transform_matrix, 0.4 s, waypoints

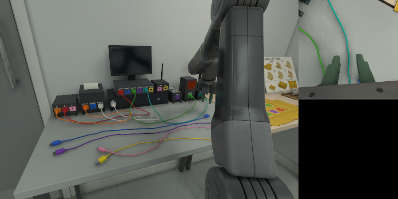R 575 -323 873, 20 -28 -94, -82 -57 0, 28. Base. Camera -60 241 1195, 87 -31 -39, -32 -95 3
matrix: 0.539 -0.819 0.200 0.575 -0.769 -0.574 -0.282 -0.323 0.345 -0.002 -0.939 0.873; gripper: 0.028
base: 0.000 0.000 0.000

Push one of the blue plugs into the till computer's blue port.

matrix: 0.211 -0.974 0.078 0.519 -0.916 -0.225 -0.333 -0.281 0.342 -0.001 -0.940 0.858
